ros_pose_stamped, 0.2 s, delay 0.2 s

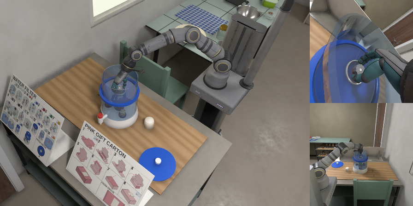R 546 -340 228, -3 -1 -100, 99 -16 -3, 40, tips 13 13 105, 20 65 106, 5 66 105. Base. Camera 1317 349 1317, -57 -34 -75, -61 78 11
pose: {position: {x: 0.5456, y: -0.3400, z: 0.2281}, orientation: {x: -0.760, y: -0.650, z: 0.013, w: 0.007}}
gripper: {position: 0.0396}
thumb: {thumb_x: 0.0128, thumb_y: 0.0131, thumb_z: 0.1045}
index: {index_x: 0.0196, index_y: 0.0649, index_z: 0.1057}
middle: {middle_x: 0.0052, middle_y: 0.0658, middle_z: 0.1050}
base: {forward: 0.0000, left: 0.0000, turn_left: 0.000}

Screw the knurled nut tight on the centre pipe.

pose: {position: {x: 0.5440, y: -0.3435, z: 0.2311}, orientation: {x: -0.623, y: -0.782, z: -0.001, w: 0.001}}
gripper: {position: 0.0395}
thumb: {thumb_x: 0.0128, thumb_y: 0.0132, thumb_z: 0.1045}
index: {index_x: 0.0197, index_y: 0.0655, index_z: 0.1057}
middle: {middle_x: 0.0055, middle_y: 0.0651, middle_z: 0.1050}
base: {forward: 0.0001, left: 0.0000, turn_left: 0.000}
